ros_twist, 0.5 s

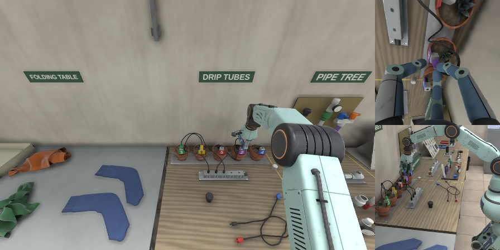R 673 -131 987, 22 -7 -97, 93 -29 23, 15, tips 0 -34 147, 9 1 146, -4 1 143. Base. Camera 60 210 1550, 82 0 -58, 0 -100 0

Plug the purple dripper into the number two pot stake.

twist: {linear: {x: -0.001, y: 0.000, z: -0.005}, angular: {x: 0.04, y: 0.12, z: -0.08}}
gripper: {position: 0.015}
thumb: {thumb_x: 0.000, thumb_y: 0.000, thumb_z: 0.000}
index: {index_x: 0.000, index_y: 0.000, index_z: 0.000}
middle: {middle_x: -0.006, middle_y: 0.004, middle_z: 0.003}
cmd_vel: {linear: {x: 0.000, y: 0.000}, angular: {z: 0.000}}
